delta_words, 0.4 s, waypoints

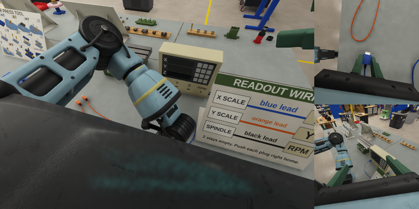R 223 83 219, -55 44 71, 73 -16 66, 110. L -14 537 209, -39 90 19, 45 1 89, 23. Base. Head 17 54. Camera 575, 0 80 59, 100 0 0

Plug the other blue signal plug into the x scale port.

R right 0 L left 42 up 152 away 36 tipaway 0 close 23 B500500500
